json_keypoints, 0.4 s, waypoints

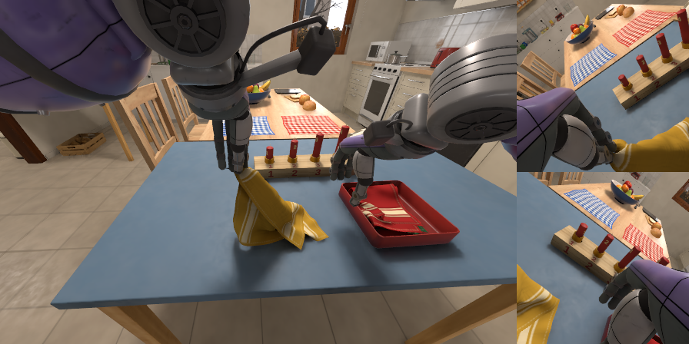R 503 -192 108, 1 0 -100, 100 4 1, 60, tips 15 9 125, 21 84 126, 4 84 126, -12 85 122. L 490 16 176, 1 0 -100, -100 -2 -1, 0, tips 14 -41 125, 23 -48 125, 4 -45 125, -13 -47 122. Base. Camera 235 -4 336, 82 -4 -57, -5 -100 0
{"right": {"points": [502.0, -192.8, 228.1, 463.4, -193.9, 107.6, 543.4, -190.6, 108.6], "thumb": [14.6, 9.2, 124.8], "index": [20.9, 84.1, 125.5], "middle": [3.9, 84.4, 125.5], "ring": [-12.1, 84.8, 121.8]}, "left": {"points": [488.2, 15.4, 296.4, 479.8, 15.4, 176.3, 499.8, 15.9, 176.5], "thumb": [13.9, -41.2, 124.8], "index": [23.4, -48.4, 125.1], "middle": [4.4, -45.5, 124.9], "ring": [-12.8, -47.1, 121.7]}, "base": [0.0, 0.0, 0.000]}

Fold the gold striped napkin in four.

{"right": {"points": [495.2, -221.0, 238.8, 456.5, -221.8, 118.3, 536.9, -220.3, 119.3], "thumb": [15.0, 9.2, 124.6], "index": [20.7, 84.3, 125.8], "middle": [4.5, 83.9, 125.2], "ring": [-12.1, 85.0, 121.8]}, "left": {"points": [498.0, 7.3, 348.2, 490.5, 7.7, 228.1, 510.5, 7.5, 228.5], "thumb": [16.8, -61.2, 117.5], "index": [19.5, -37.4, 120.1], "middle": [4.7, -41.2, 122.6], "ring": [-12.8, -47.8, 121.7]}, "base": [0.2, 0.0, 0.000]}
